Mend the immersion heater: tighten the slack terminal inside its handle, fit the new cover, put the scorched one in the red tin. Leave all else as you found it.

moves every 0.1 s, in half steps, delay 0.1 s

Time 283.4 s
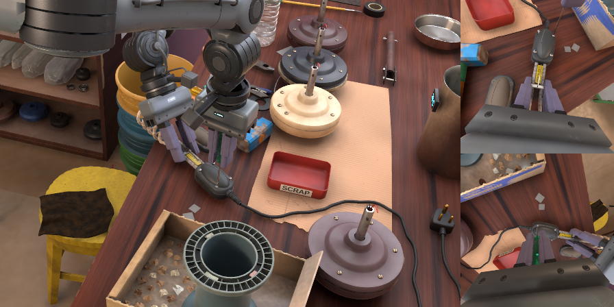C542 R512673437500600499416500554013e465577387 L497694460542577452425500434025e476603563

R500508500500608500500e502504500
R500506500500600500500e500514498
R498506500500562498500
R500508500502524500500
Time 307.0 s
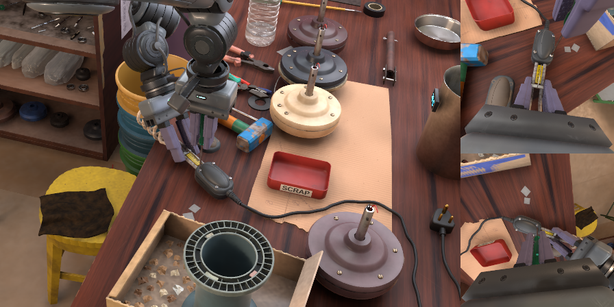C542 R503672447500600500401500512013e465567393 L497694460542577452425500434025e476603563

R498500500500394500500
R500498498500396500500
R500498498500396500500e497484508
R500500500500394500500e500500498
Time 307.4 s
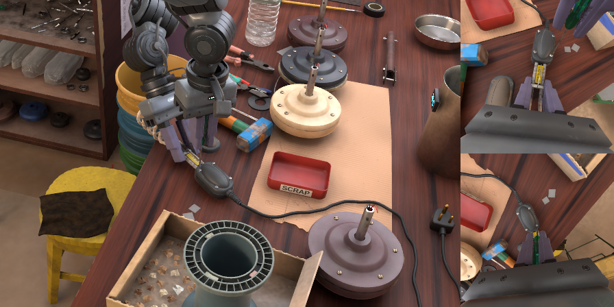C542 R503672446500600500417500444013e464561397 L497694460542577452425500434025e476603563

R500502500500394500500e501506494
R500500500500394500500e500498498
R500500500500394500500e500498498
R500500498500394500500e500500498
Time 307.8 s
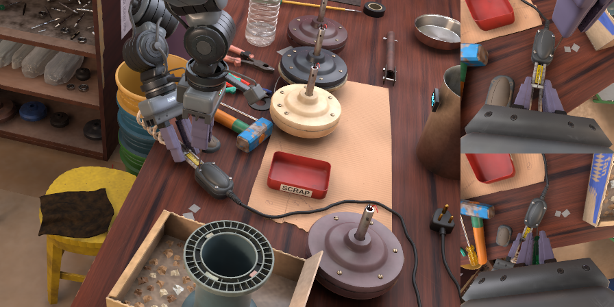C542 R503672447500600500484500401013e464561397 L497694460542577452425500434025e476603563

R502500498500394500500e500500498
R502500500500394500500e500500498
R500500500500394500500e500498500
R500500500500394500500e500500500
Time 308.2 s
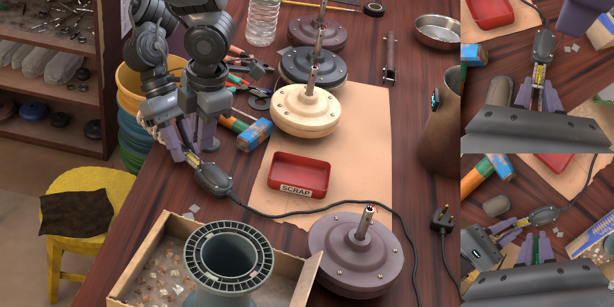C542 R503672446500600500561500421013e464561396 L497694460542577452425500434025e476603563

R500500500500394500500e498494502
R502500500500394500500e499494504
R500500500500394500500e500500500
R500500500500394500500e501504496
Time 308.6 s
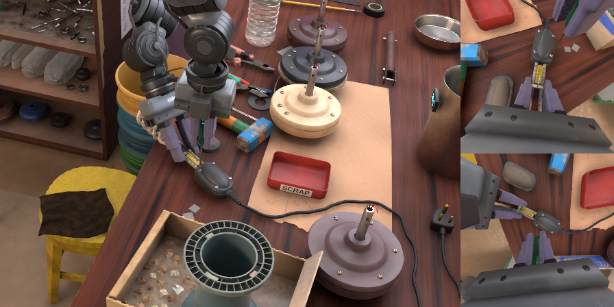C542 R503672446500600500600500500013e464560397 L497694460542577452425500434025e476603563

R500500498500402500500e500498502
R502506500500440500500
R500512500500486500500e503520496
R500510500500542500500e506538481
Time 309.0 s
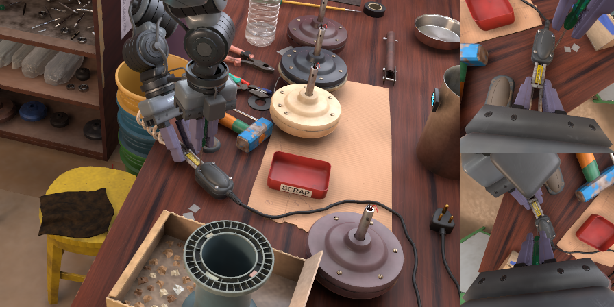C542 R503673446500600500589500545013e464560397 L497694460542577452425500434025e476603563

R500508498500586500500e505542477
R498508498500604500500
R498508498500608500500
R498508500502610500500e502528486
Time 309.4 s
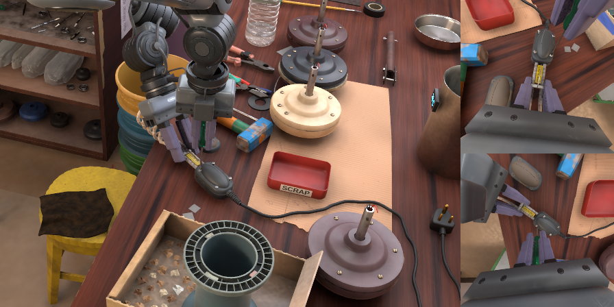C542 R503673446500600499597500475013e465569393 L497694460542577452425500434025e476603563

R498508500502610500500
R498508500502608502500
R498508500500608500500
R498508500500610500500e501516496
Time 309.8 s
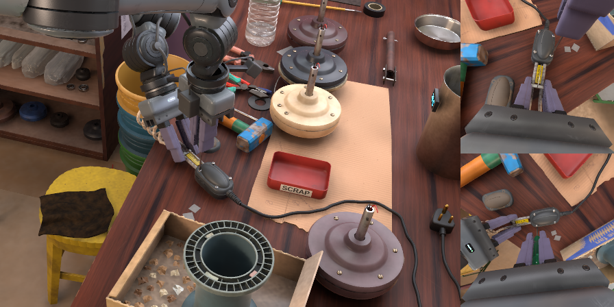C542 R503673446500600499548499412013e465575390 L497694460542577452425500434025e476602563

R498508500502610500500e499508494
R498508500502608500500e501506494
R500508502500608500500e502504502
R500508502500610500500e502506502
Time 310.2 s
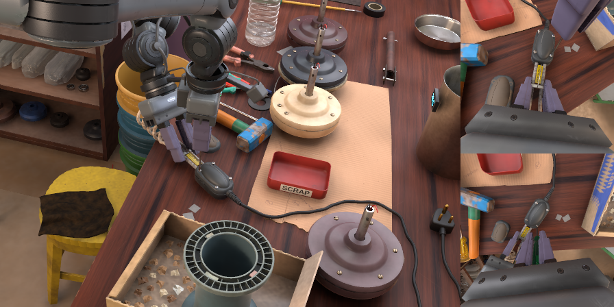C542 R503673446500600500479500402013e465576390 L497694460542577452425500434025e476603563

R500508502500610498500e502504500
R500508500502608498500e500506498
R500508500502608500500e500506498 Le498502500
R500508500500610500500e500502500 Le499506504
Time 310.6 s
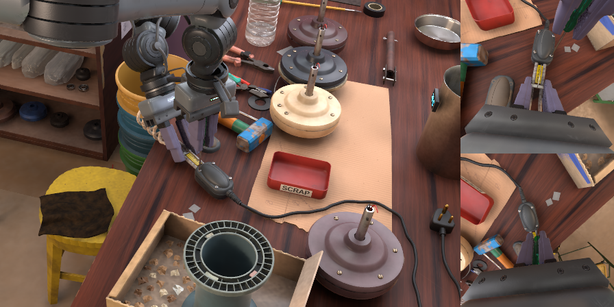C542 R503673447500600500409500457013e465576390 L497694460542577452425500434025e476602563

R500508500500610500500e502506500
R500508500500608498500e500502500
R500508500500610500500e502508500
R500508498500610500500e500508498
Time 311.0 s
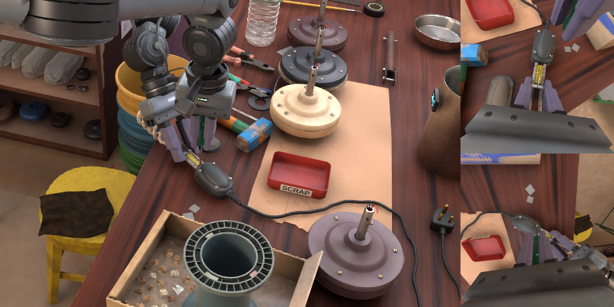C542 R503673447500600500404500527013e465575390 L497694460542577452425500434025e476603563

R500508498500608500500e502502500
R500508498500608500500e500508498
R500508498500602500500e502510498
R500508498500564500500e500508498
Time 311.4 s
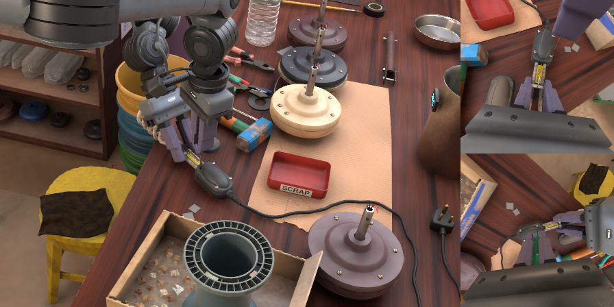C542 R504673447500600500461500592013e465576390 L497694460542577452425500434025e476603563

R500508498500524500500e500504500
hold
R498508498
R498506498
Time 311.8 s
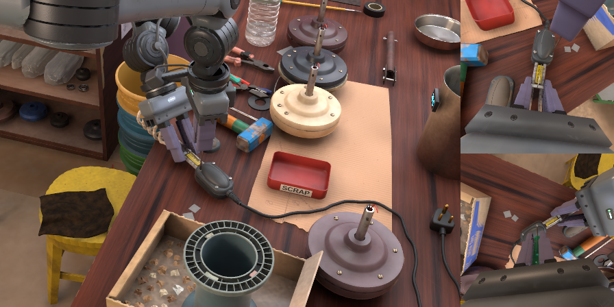C542 R504673447500600500471500596013e465576390 L497694460542577452425500434025e476603563

R498500498
R498494498500494500500
R500494500500456500500
R500498500500416500500
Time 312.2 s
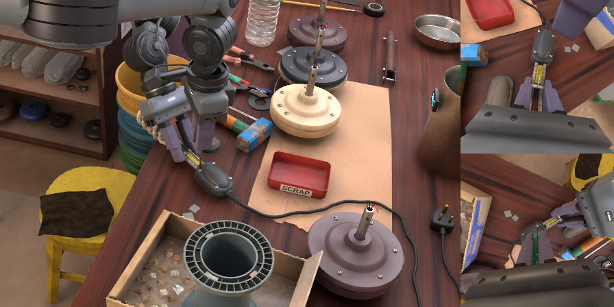C542 R503672446500600500464500593013e465576390 L497694460542577452425500434025e476603563

R500500500500398500500
R500498500500394500500e500466512
R500498500500394498500
R500500500500394498500e498466514
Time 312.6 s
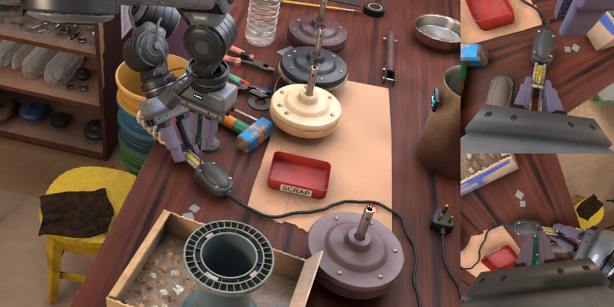C542 R503672447500600500409500541013e465570392 L497694460542577452425500434025e476603563

R498502500500394500500
R500500500500394500500e495464521
R500500500500394500500
R500498498500394500500e497484508
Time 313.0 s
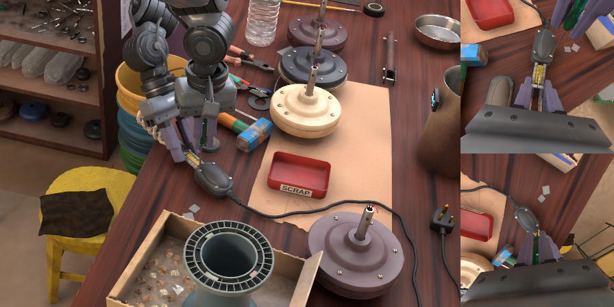C542 R503672447500600500412500452013e464561397 L497694460542577452425500434025e476603563

R500498498500394500500e500498500
R500500500500396500500e501506496
R500500500500394500500e500500502
R500500498500394500500e500500502
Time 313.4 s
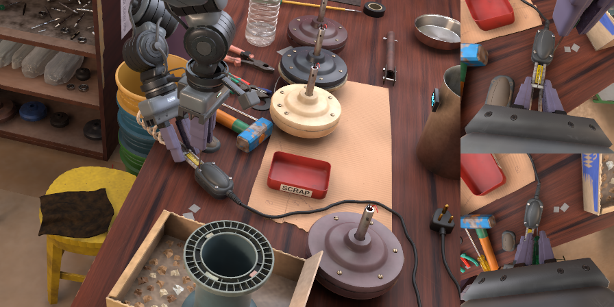C542 R503672446500600500474500403013e464561397 L497694460542577452425500434025e476603563

R500500498500394500500e500500500
R500500500500394500500e500500498
R500500500500394500500e500500500
R502500500500394500500e500500500
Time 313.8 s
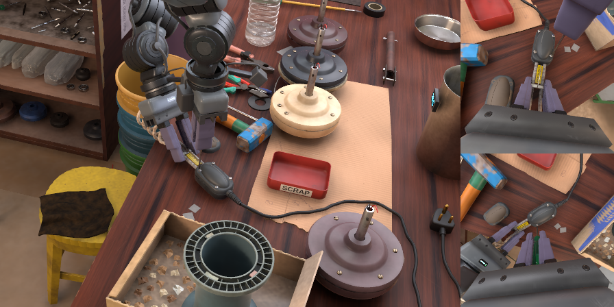C542 R503672446500600500553500415013e464561397 L497694460542577452425500434025e476603563

R502500500500394500500e500500498
R500500500500394500500e500500498
R500500500500394500500e500500500
R502500500500394500500e500500500
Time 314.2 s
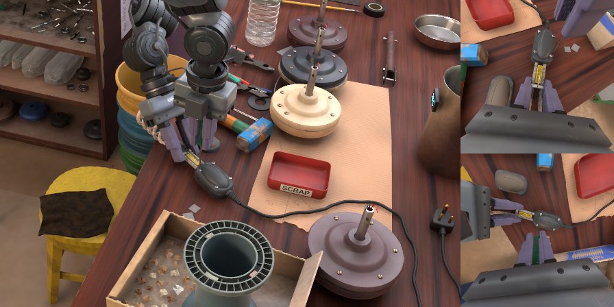C542 R503672446500600500598500480013e464561397 L497694460542577452425500434025e476603563

R502500500500394500500e500500498
R500502500500402500500e500500500
R500508500500440500500e502508498
R500512500500486500500e503518494
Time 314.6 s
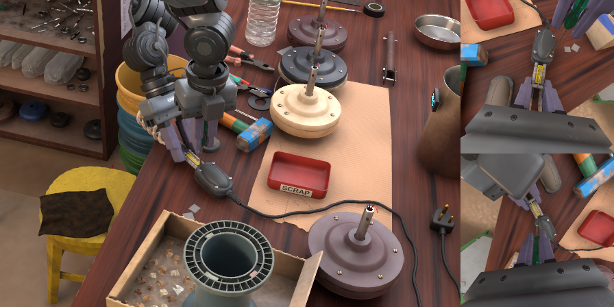C542 R503672446500600500590500543013e464561397 L497694460542577452425500434025e476603563

R500508498500542500500
R500508498500586500500
R500508498500604500500
R498508498500608500500
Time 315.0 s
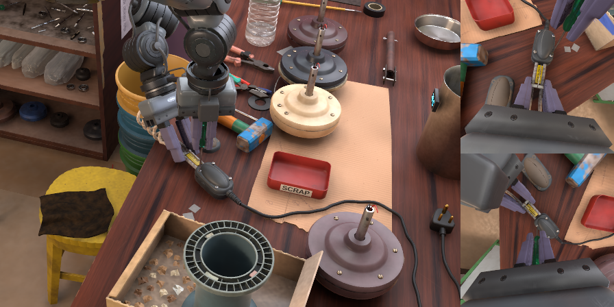C542 R503673446500600500600500495013e465567394 L497694460542577452425500434025e476603563

R498508500500608500500e502530486
R498508500500610500500e501526492
R498508500500610500500
R498508500500608500500
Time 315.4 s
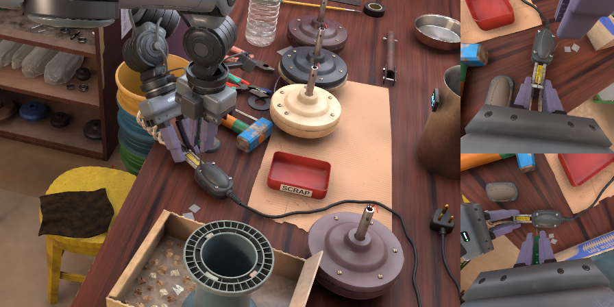C542 R503673446500600500564500423013e465573391 L497694460542577452425500434025e476603563

R498508500500608500500e501524494
R498508500500608500500e499514496 Le500500500
R498508500502608500500e501504496
R498508500502608500500e499502496
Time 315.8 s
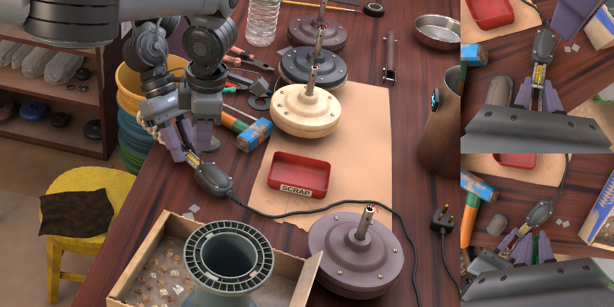C542 R503673446500600500499500400013e465576390 L497694460542577452425500434025e476603563

R500508500500608500500e498508500
R500508500500608500500e502504502
R500508500500610500500e498506500
R500508500500610500500e502504502
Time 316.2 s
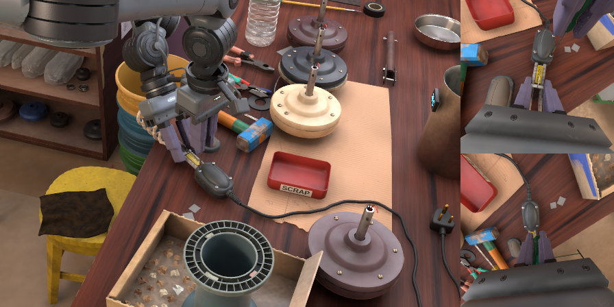C542 R503673446500600500426500432013e465576390 L497694460542577452425500434025e476603563

R500508500500608500500e502504502
R498508500500608500500e502504500
R500508500500610500500e500506500
R500508500500610500500e500508500
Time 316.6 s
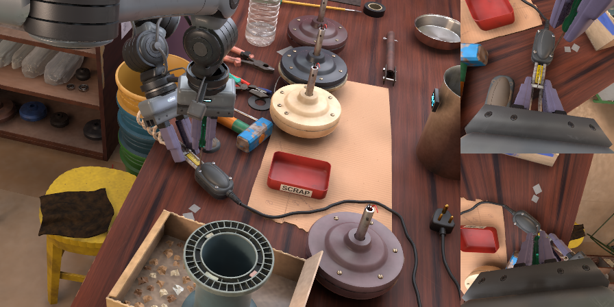C542 R503673447500600500402500518013e465576390 L497694460542577452425500434025e476603563

R500508500500608500500e502502500
R500508500500608498500e502504498
R498508500500608498500e500506498
R500508498502602498500e501512492
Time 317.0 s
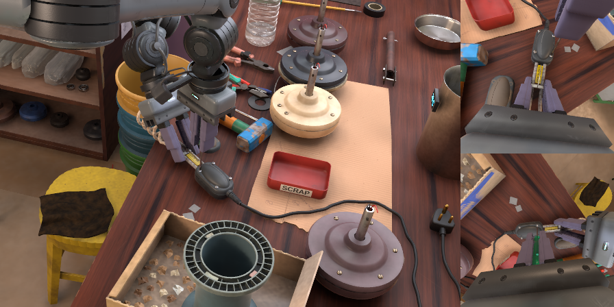C542 R503673447500600499446501584013e465576390 L497694460542577452425500434025e476603563

R500508498502564500500
hold
hold
R500508500500502500500
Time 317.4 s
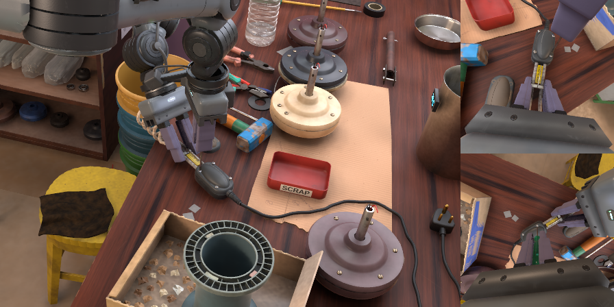C542 R503673446500600500470500596013e465578389 L497694460542577452425500434025e476603563

hold
R500506500
R498500500
R498494500500494500500e502478502
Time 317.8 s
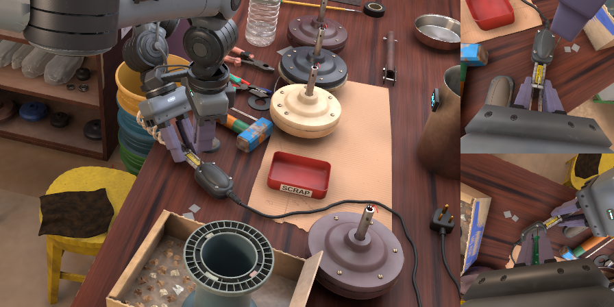C542 R503673446500600500471500596013e465578390 L497694460542577452425500434025e476603563

R500494500500456500500e501462508
R502496500500416500500
R500500500500398500500
R500500500500394500500
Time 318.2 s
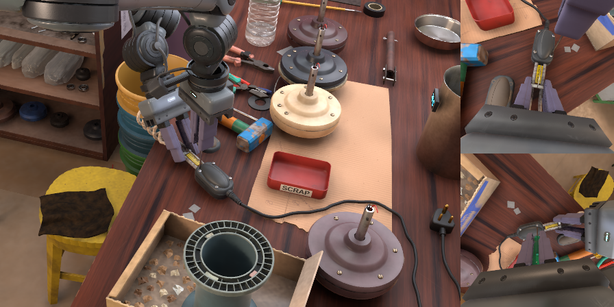C542 R503672447500600500426500567013e465571392 L497694460542577452425500434025e476603563

R500500500500394500500
R500498500500394500500
R500500500500394500500e496466517
R498500500500394500500
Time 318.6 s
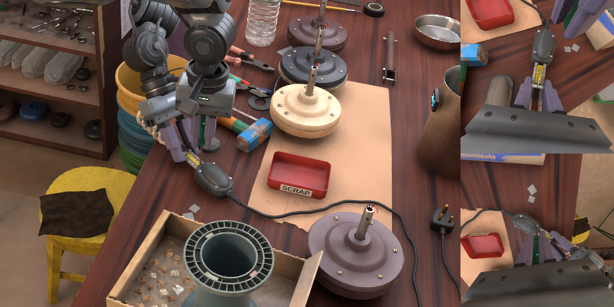C542 R503672447500600500400500491013e465564395 L497694460542577452425500434025e476603563

R500500500500394500500
R500500500500394500500e499490504
R500500500500396500500e500500498
R500500498500396500500e499500496
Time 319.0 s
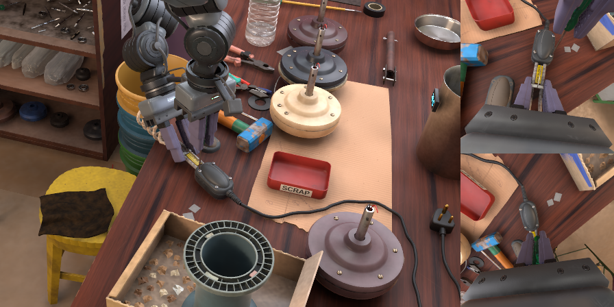C542 R503672447500600500430500428013e464561397 L497694460542577452425500434025e476603563

R500500498500394500500e500498498
R500500500500394500500e500498498
R500500500500394500500e500500498
R500500500500394500500e500500498
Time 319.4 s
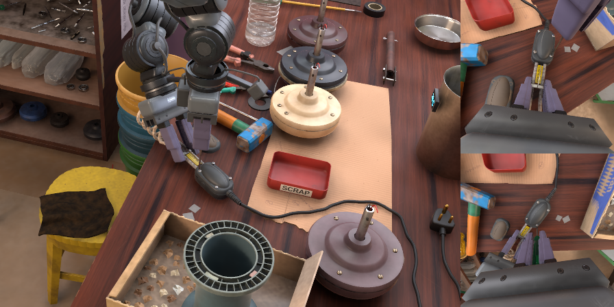C542 R503672446500600500514500401013e464561397 L497694460542577452425500434025e476603563

R502498498500394500500e500498500
R502500500500394500500e500500498
R502500500500394500500e500500498
R500500500500394500500e500500500
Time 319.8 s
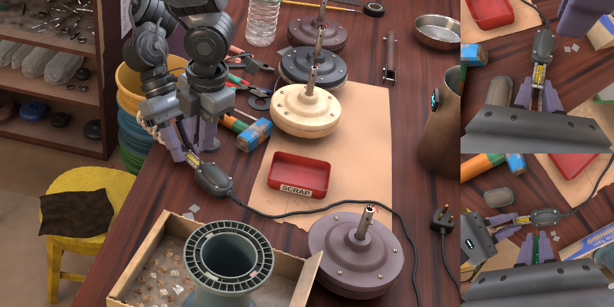C542 R503672446500600500576500435013e464561397 L497694460542577452425500434025e476603563

R500500500500394500500e500498500
R500500500500394500500e500500500
R500500500500394500500e500500498
R502500500500402500500e500500502
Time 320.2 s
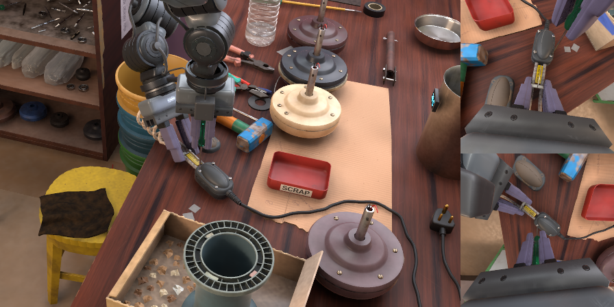C542 R503672446500600500598500521013e464561397 L497694460542577452425500434025e476603563

R502506500500438500500
R500512500500486500500e503520496
R500510500500542500500e506540481
R500508500500586500500
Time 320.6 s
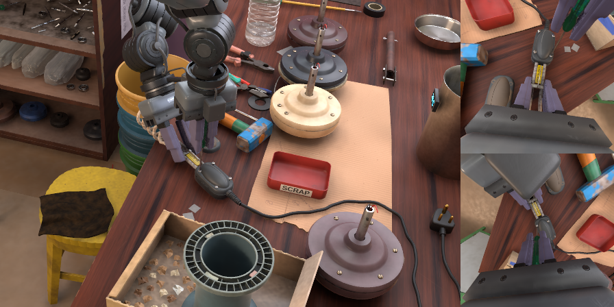C542 R503673446500600499594500533013e465564396 L497694460542577452425500434025e476603563

R498508500502604500500
R498508500502608500500
R498508500502610500500e500530488
R498508500502610500500e500524488
